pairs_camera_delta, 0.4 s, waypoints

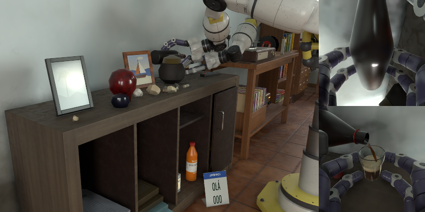R 195 -274 2011, -88 20 42, 37 -26 89, 59, tips 30 -42 234, 29 43 235, -29 39 234, -29 -39 234. L 54 -318 1864, -93 23 29, 23 97 -3, 72, tips 30 48 234, 29 -49 234, -29 -53 234, -29 52 234. Camera 1057, 1 -96 -27

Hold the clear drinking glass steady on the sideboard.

R: position x=+0 y=+0 z=+0 grip=-16 thumb thumb_x=+0 thumb_y=+6 thumb_z=-1 index index_x=+1 index_y=-8 index_z=-1 middle middle_x=+0 middle_y=-6 middle_z=-1 ring ring_x=+0 ring_y=+6 ring_z=-1 | L: position x=+1 y=-3 z=-2 rotation rx=-0.8 ry=-0.5 rz=+0.2 grip=-15 thumb thumb_x=+0 thumb_y=-26 thumb_z=-7 index index_x=+0 index_y=+38 index_z=-11 middle middle_x=+0 middle_y=+38 middle_z=-10 ring ring_x=+0 ring_y=-40 ring_z=-11
